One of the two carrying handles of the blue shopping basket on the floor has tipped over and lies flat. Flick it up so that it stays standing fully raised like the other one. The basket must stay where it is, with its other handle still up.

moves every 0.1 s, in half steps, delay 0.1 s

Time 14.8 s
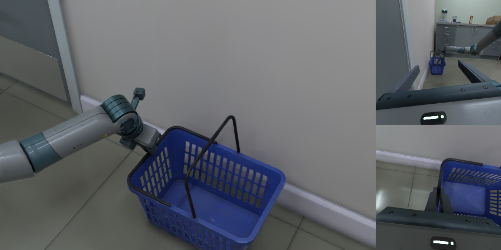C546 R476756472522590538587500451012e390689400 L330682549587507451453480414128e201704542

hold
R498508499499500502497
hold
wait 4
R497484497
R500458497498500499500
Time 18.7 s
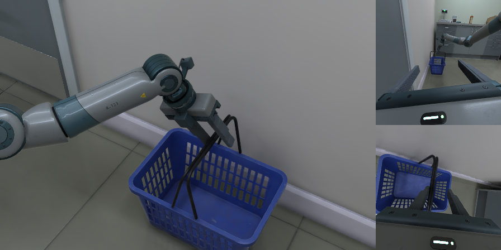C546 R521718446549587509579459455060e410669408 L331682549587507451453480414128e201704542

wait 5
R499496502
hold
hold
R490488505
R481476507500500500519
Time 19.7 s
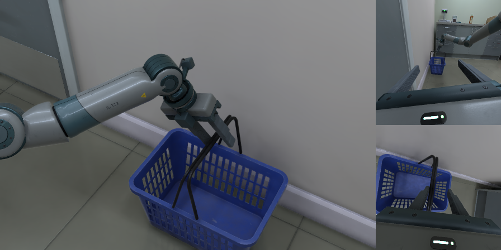C546 R522718446549586509579459455060e410669408 L331682549587507451453480414128e201704542

R469452510
R461430508500500500540
R451410507500500500529
R444402504500500500522e496492462
R438404501e496490459
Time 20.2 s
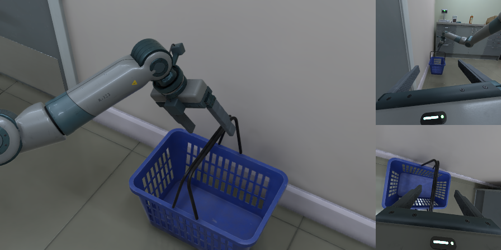C546 R515707448550586509579459455123e409669404 L331682549587507451453480414128e201704542

R436410500
R443428501
R455446500
R473466500
R486482498
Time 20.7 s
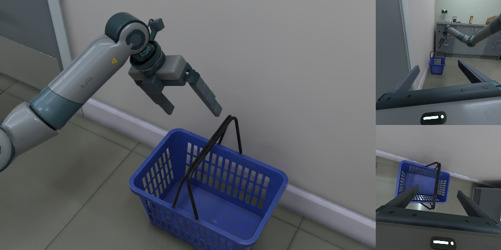C546 R505693448550586509579459455128e408668397 L331682549587507451453480414128e201704542

hold
hold
hold
hold
hold
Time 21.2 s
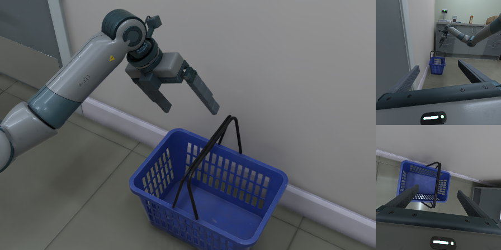C546 R504692448549586509579459455128e407668397 L331682549587507451453480414128e201704542

hold
hold
hold
hold
hold
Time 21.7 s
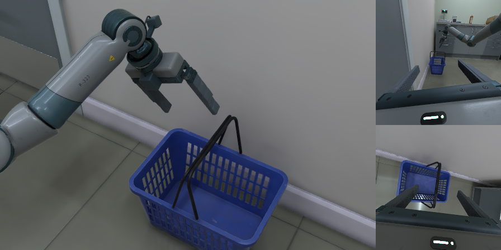C546 R504692448549587509579459455128e407668397 L331682549587507451453480414128e201704542

done
